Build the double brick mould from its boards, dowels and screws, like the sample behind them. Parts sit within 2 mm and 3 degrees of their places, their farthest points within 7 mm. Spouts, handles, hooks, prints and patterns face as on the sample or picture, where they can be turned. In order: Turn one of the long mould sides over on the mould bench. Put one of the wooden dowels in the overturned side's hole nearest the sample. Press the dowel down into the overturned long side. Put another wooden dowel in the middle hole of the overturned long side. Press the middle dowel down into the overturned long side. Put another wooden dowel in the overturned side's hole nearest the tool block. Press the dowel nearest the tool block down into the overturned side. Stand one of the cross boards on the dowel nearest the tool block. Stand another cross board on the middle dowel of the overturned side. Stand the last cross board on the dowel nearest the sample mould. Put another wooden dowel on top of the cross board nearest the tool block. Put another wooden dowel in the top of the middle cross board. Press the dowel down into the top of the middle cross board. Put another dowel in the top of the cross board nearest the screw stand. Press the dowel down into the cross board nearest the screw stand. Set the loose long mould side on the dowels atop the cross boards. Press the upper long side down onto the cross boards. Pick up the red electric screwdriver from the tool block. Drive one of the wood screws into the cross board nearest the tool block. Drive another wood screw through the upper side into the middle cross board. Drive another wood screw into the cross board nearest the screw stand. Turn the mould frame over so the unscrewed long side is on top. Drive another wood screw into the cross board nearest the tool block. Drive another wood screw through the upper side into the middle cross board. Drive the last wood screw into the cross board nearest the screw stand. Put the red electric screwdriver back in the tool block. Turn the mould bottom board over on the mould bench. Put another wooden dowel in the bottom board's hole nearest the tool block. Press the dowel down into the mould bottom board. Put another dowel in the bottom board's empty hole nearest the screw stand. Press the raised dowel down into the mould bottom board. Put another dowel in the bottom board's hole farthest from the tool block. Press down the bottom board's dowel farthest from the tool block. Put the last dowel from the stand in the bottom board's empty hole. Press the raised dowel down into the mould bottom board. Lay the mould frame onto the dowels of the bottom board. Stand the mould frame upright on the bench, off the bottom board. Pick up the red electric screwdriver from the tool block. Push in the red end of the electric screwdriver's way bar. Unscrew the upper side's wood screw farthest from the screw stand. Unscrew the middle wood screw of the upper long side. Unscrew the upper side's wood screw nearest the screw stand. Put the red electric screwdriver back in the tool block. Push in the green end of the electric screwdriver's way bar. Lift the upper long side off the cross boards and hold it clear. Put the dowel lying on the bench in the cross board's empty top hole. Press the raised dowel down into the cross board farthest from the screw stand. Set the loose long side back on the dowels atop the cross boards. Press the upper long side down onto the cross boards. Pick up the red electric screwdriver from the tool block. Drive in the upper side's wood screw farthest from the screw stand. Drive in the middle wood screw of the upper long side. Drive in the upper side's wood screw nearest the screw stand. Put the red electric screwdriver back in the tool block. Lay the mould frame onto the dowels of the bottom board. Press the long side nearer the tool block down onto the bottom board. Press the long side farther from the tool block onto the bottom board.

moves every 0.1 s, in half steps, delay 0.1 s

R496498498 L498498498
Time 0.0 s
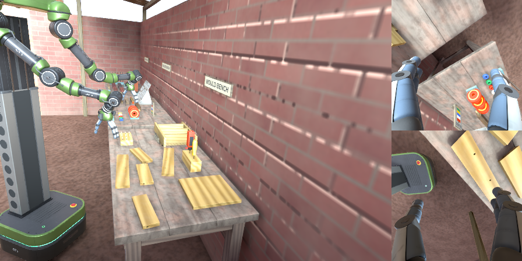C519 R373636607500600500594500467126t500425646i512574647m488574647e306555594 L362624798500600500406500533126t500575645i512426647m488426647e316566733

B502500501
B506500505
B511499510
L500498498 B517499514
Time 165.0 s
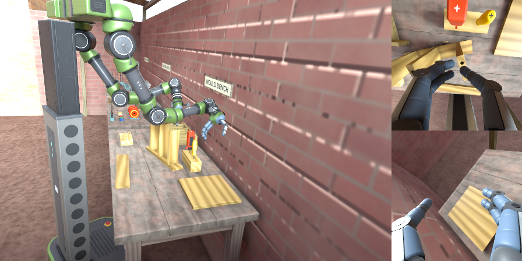C519 R531608557484558420416535541094t500444645i512555647m488555647e450588565 L477615623500600500532500405009t500514646i512488647m488488647e389584630

hold
hold
L463494516500494500500
L426492530500488500500
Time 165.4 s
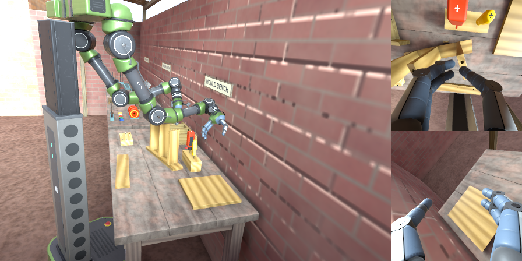C519 R531608557484558420416535541094t500444645i512555647m488555647e450588565 L476615624500600500533500405008t500513645i512488647m488488647e388585630

L393502546500484500500
L381514553500482500500
L379524557500482500500
L379528559500482500500
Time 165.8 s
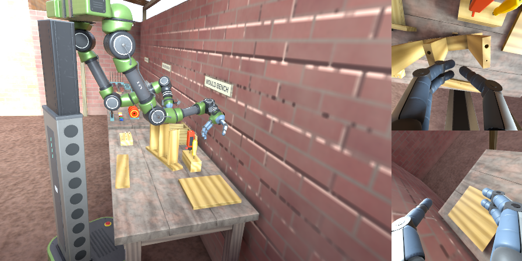C519 R530608557484558420416535541094t500444645i512555647m488555647e450588565 L457616633501600500542499409008t500513645i512488647m488488647e371593632

L381530559500480502500
L383532561500480502500
R498498500 L385534563500480502500
L386536565500480500500
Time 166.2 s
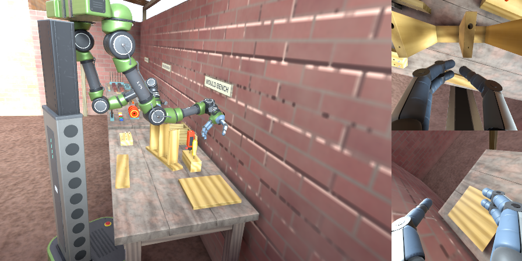C519 R531608557484558420416535541094t500444645i512555647m488555647e450588565 L440621642500600499551499414008t500513645i512488647m488488647e357597631

L386536565500478500500
L388538567500478502500
L392538568502478502500
L394542572502478502500
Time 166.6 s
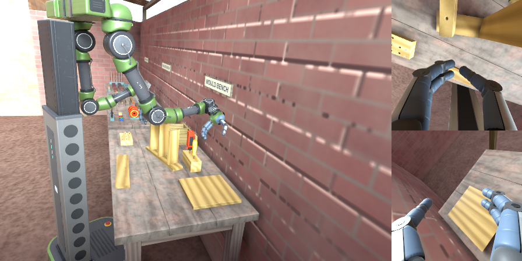C519 R530608557484558420416535541094t500444645i512555647m488555647e450588565 L420628654500600499562499422008t500513645i512488647m488488647e340600626

L396544574502478502500
L398546576500476502500
L400548578502476502500
L403550582502476502500
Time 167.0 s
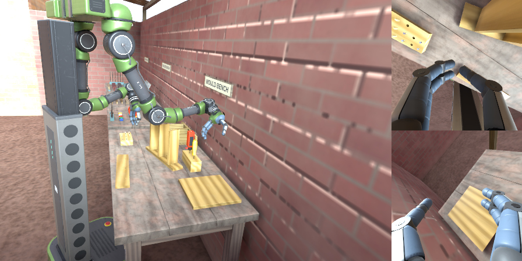C519 R530608557484558420416535541094t500444645i512555647m488555647e450588565 L402635667500600499573499431008t500513645i512488647m488488647e332599619

L407552584502476502500
L411554587500474502500
L415556589500474502500
L419558593502474502500
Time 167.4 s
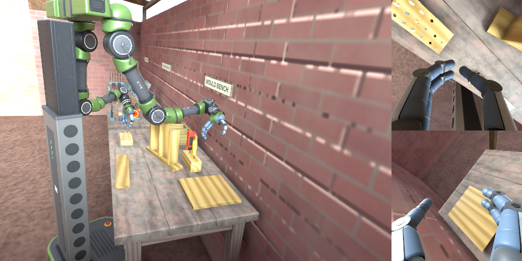C519 R530608557484558420416535541094t500444645i512555647m488555647e450588565 L386645681500600499582499443008t500513645i512488647m488488647e333599615

L424562597502474502500
L430564598502472502500
L436564598502472500500
L445566591502474500500
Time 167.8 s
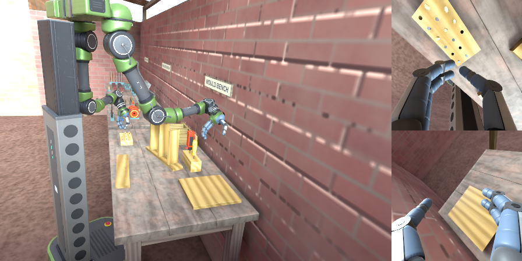C519 R530608557484558420416535541094t500444645i512555647m488555647e450588565 L374656698500600499590499457008t500513645i512488647m488488647e337599621

L460570570502480502500
L475570546502488502500
L487550521
hold
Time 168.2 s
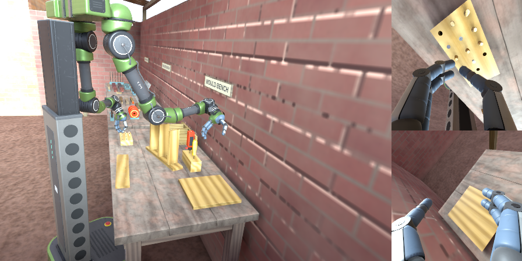C519 R530608557484558420416535541094t500444645i512555647m488555647e450588565 L367668710500600499595500467008t500513645i512488647m488488647e339599631

hold
hold
hold
hold
